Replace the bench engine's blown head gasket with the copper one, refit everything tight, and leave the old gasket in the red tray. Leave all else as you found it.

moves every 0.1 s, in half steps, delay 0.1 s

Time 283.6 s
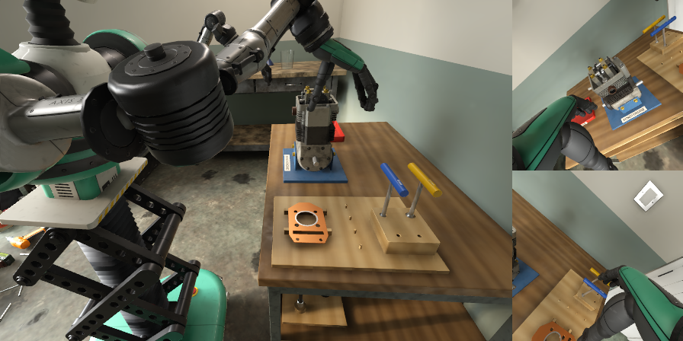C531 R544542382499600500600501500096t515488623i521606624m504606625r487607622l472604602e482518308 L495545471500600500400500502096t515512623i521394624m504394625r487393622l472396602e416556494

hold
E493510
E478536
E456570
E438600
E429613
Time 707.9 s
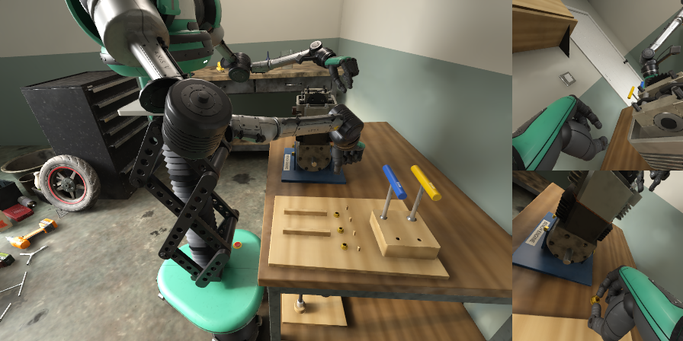C531 R558592407502600504546495589003t518533606i518559608m506543571r490541563l478539557e478530338 L577551465526580446470560574006t515468624i515438625m506456574r490460566l478461560e481540533

R481394534500484502500
R479392532500484502500
R479392534502484502500e523466492
R477392534502484500500
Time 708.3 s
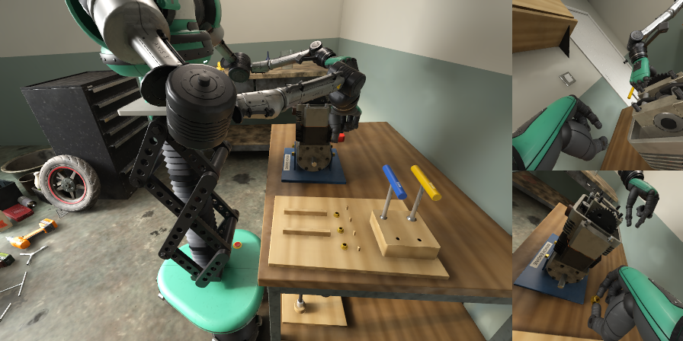C531 R554571414502600504536495593003t518533606i518559608m506543571r490541563l478539557e481524336 L577551465526580446470560574006t515468624i515438625m506456574r490460566l478461560e481540533

R477396536500484500500
R478396542500482502500
R477414560500478502500
R477440582500476500500i500497499m500500499l501501499
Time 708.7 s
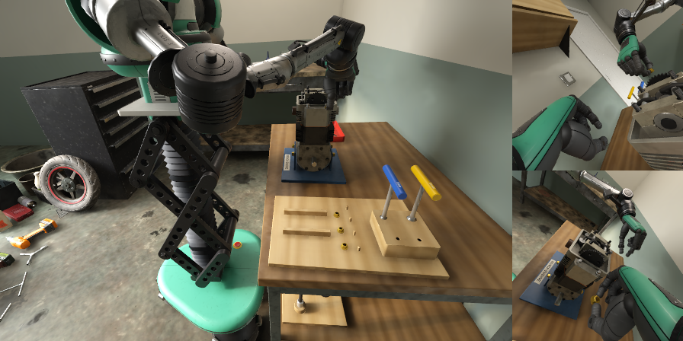C531 R549550421501600505525495597003t518533606i518559608m506543571r490541563l478539557e488519338 L577551465526580446470560574006t515468624i515438625m506456574r490460566l478461560e481540533

R477468600500472500500
R480484608500472500500
R481496604500474500500
R482506590500478500500
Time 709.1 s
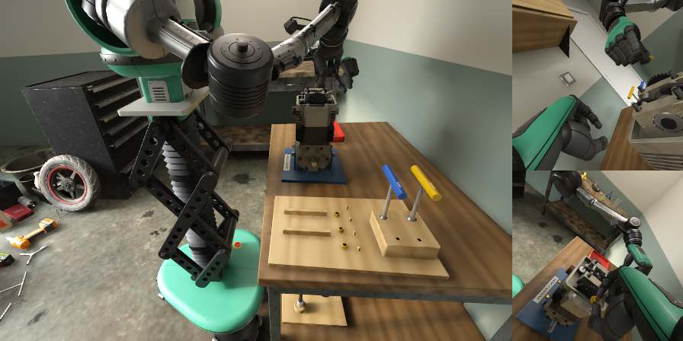C531 R545544441500600505506495600003t518533607i518558609m506543570r490541563l479540557e498519352 L577551465526580446470560575006t515468624i515438625m506456574r490460566l478461560e481540533

R487516561500484498500
R493526529
R497526506502498500500
hold
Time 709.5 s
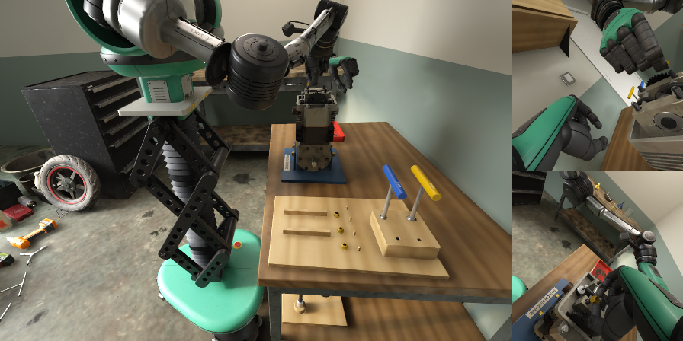C531 R542547452501600504497496600003t518533607i518558609m506543570r490541563l479540557e500520358 L577551465526580446470560574006t515468624i515438625m506456574r490460566l478461560e481540533

hold
hold
hold
R500498502
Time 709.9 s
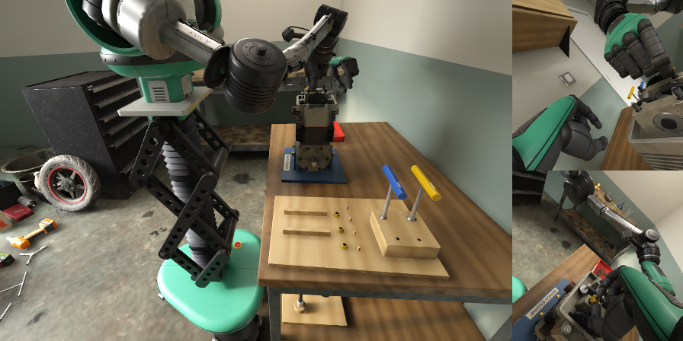C531 R542548452500600505497495600003t518533607i518558609m506543570r490541563l479540557e500521358 L577551465526580446470560574006t515468624i515438625m506456574r490460566l478461560e481540533

R498498504502500500500
hold
R498502500
R500504500
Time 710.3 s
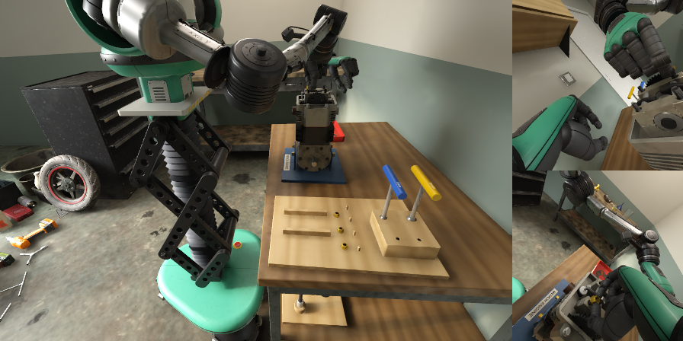C531 R542548452500600506497494600003t518533607i518558609m506543570r490541563l479540557e500521358 L577551465526580446470560574006t515468624i515438625m506456574r490460566l478461560e481540533

R500506500
R500506500
R500506500
R500506500
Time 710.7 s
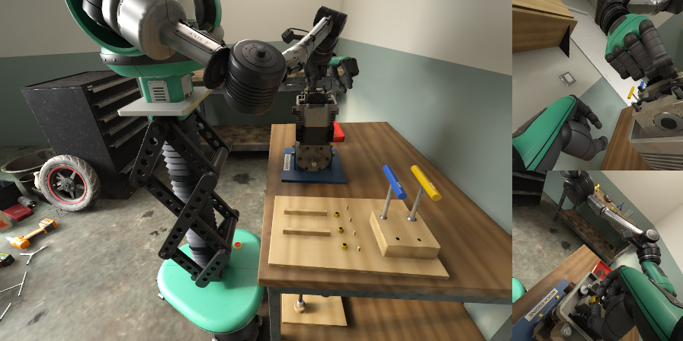C531 R542549452500600506497494600003t518533607i518558609m506543570r490541563l479540557e499521358 L577551465526580446470560574006t515468624i515438625m506456574r490460566l478461560e481540533

R498506500e499496494
hold
hold
hold
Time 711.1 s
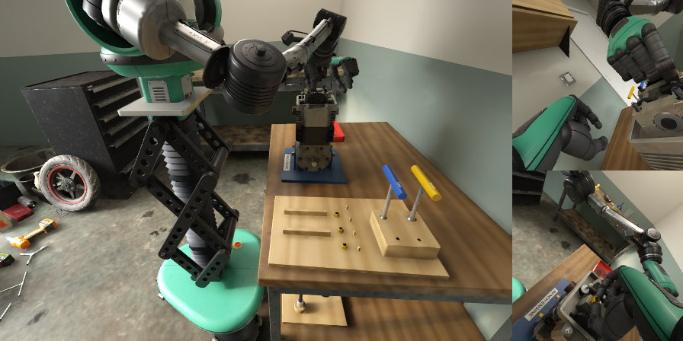C531 R542550452501600506497494600003t518533607i518558609m506543570r490541563l479540557e499521358 L577551465526580446470560574006t515468624i515438625m506456574r490460566l478461560e481540533

R500502500502514498500t500503498i501496497
R500502498500536498500t500505498i501493496m500501498r500501498l500500498
R502504496500570500500t501507496i502492495m500500497r500500497
R501504494500598500500t501508496i502491495m500500497r500500497l500500498
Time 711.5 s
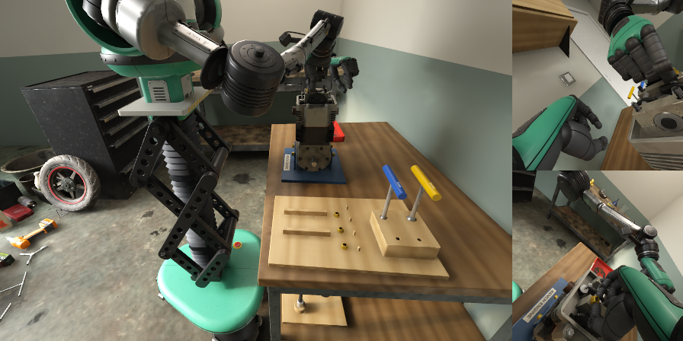C531 R542550452502600506513494599003t517533607i518558608m506544569r490541561l479540555e497522354 L577551465526580446470560574006t515468624i515438625m506456574r490460566l478461560e481540533

R499506492500614500500t501509496m500500497r500500497l500501498
R497506494500620500500i501490495m500500497l500501498
R497506494500620500500m500500497r500501498l500501498
R498506496500614498500
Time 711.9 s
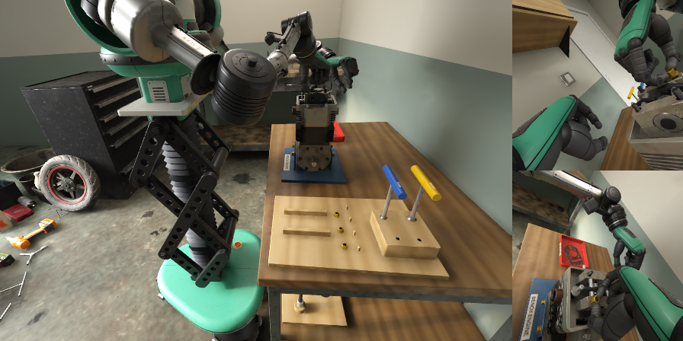C531 R542551451504600503578495563003t518533606i518558608m506544565r490541558l478541553e495527357 L576551465526580446470560574006t515468624i515438625m506456574r490460566l478461560e481540533

R498506496498594498500m500501498r500501498l500501498
R498508496498568500500
R500506496498538500500
R502506496498516500500
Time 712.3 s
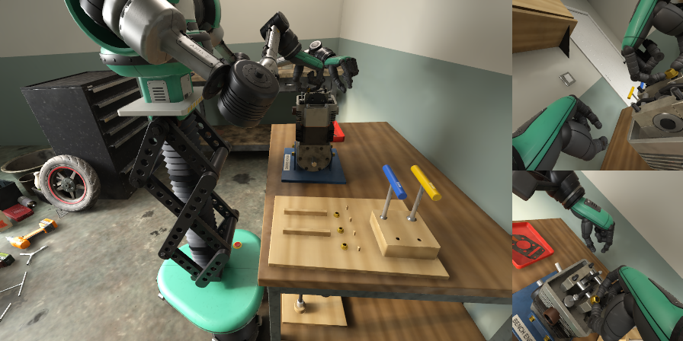C531 R541551450505600500599495514003t518533606i518558608m506545563r490542556l478542551e496530366 L576551465526580446470560574006t515468624i515438625m506456574r490460566l478461560e481540533

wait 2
Rt500505498i501495497
Rt500501500i500499500
Rt500499500i500501500
R502506498t500498500i500502500
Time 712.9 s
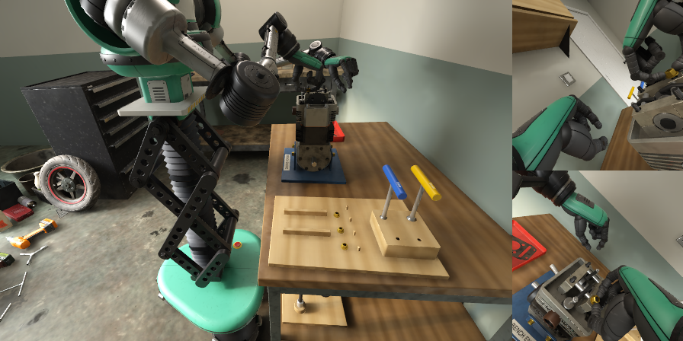C531 R541551450506600500600494507003t518533606i518558608m506545562r490542556l478542551e497530368 L577551465526580446470560574006t515468624i515438625m506456574r490460566l478461560e481540533

R502506498t500497501i500503500
Rt500496501i500503500
Rt499495500i499506500m500499504r500499502l500499501
Rt499495500m500498507r500498506l501498505
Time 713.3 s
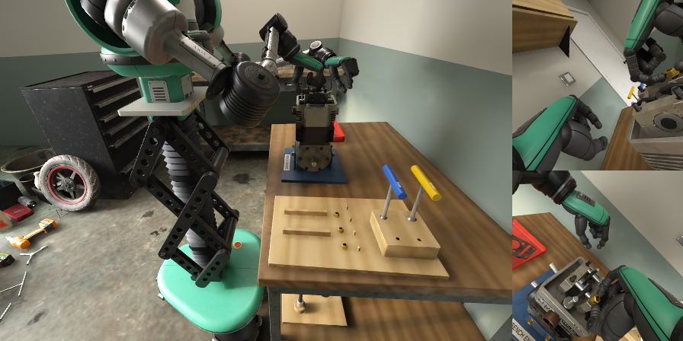C531 R542552450505600499600495507009t518529607i518562608m506545563r490542556l478542551e497531368 L577551465526580446470560574006t515468624i515438625m506456574r490460566l478461560e481540533

Rt499497500i499503500m500498507r500499505l500498504
Rt500501500m500500506l501498504
Rt500503500m500501505r500500502l501498503
Rl501499503
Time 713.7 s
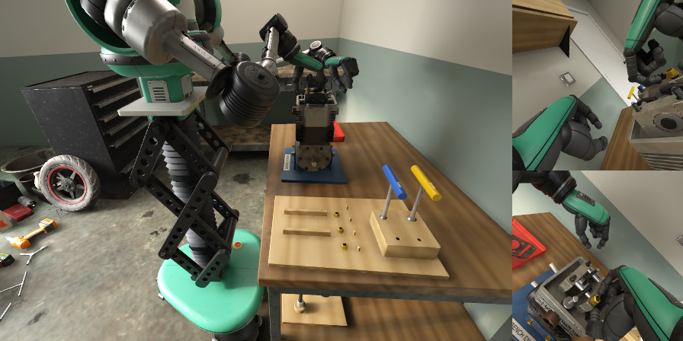C531 R542552450505600499600495507013t517526607i517566608m506543571r490541561l479539556e497531368 L577551465526580446470560574006t515468624i515438625m506456574r490460566l478461560e481540533

R500498500r500500502
R500496500r500500502
R500490500l500500501
R500480500r499500502l500500501
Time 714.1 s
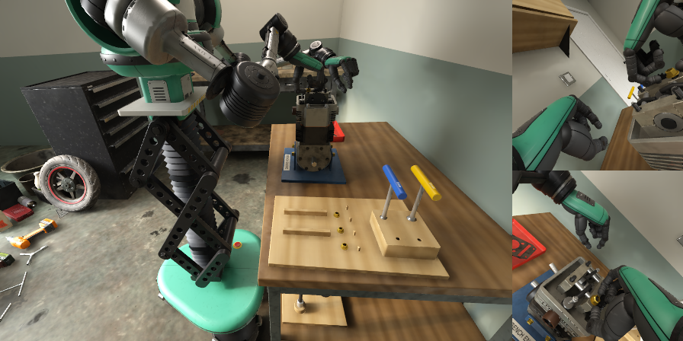C531 R542552450505600499600495507011t517528607i517566608m506544574r491540564l479539558e497531368 L577551465526580446470560574006t515468624i515438625m506456574r490460566l478461560e481540533

R500470500
R500462500
R498466500r500500501
R498478500
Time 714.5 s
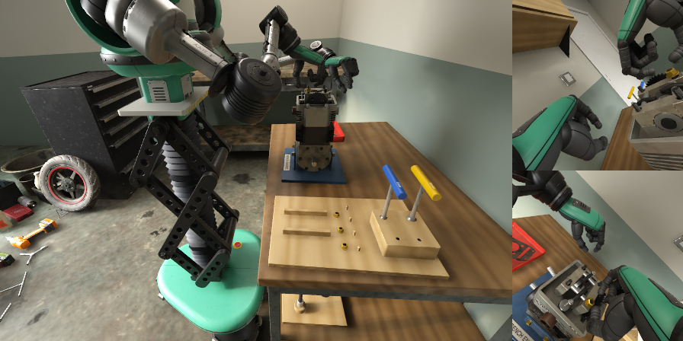C531 R542545449505600499600495507011t517529607i517566608m506544574r490540566l479539559e498528369 L577551465526580446470560574006t515468624i515438625m506456574r490460566l478461560e481540533

hold
hold
hold
R506502477500490502500
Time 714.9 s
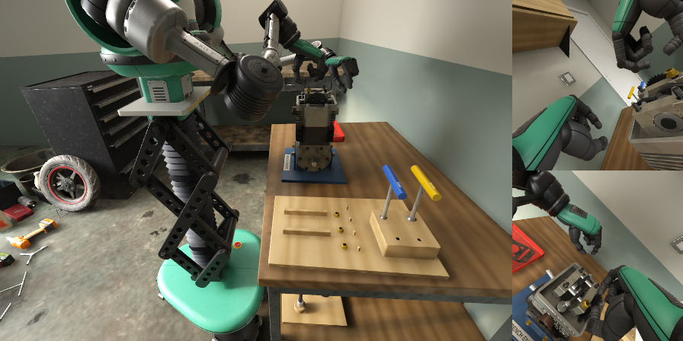C531 R541544450505600499600495507011t517529607i517566608m506544574r490540566l479539559e499528369 L577551465526580446470560574006t515468624i515438625m506456574r490460566l478461560e481540533

R512502451500480502500
R517504418502466502500
R519506400502458502500e451486378
R522512388502454502500
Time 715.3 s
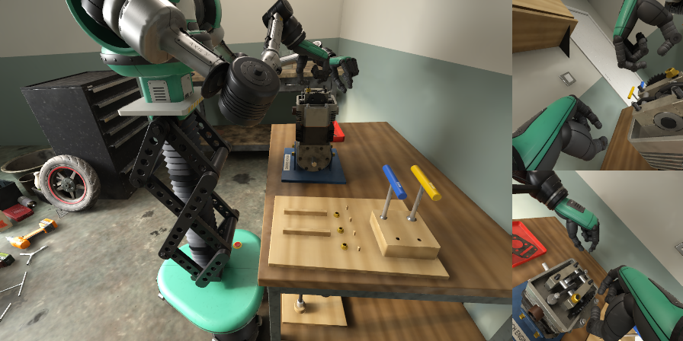C531 R544544439504600500597496523011t517529607i517566608m506544574r490540566l479539559e493527352 L577551465526580446470560574006t515468624i515438625m506456574r490460566l478461560e481540533

R522522390500456502500
R519548404500462500500
R517572418500468500500
R514588430500472500500
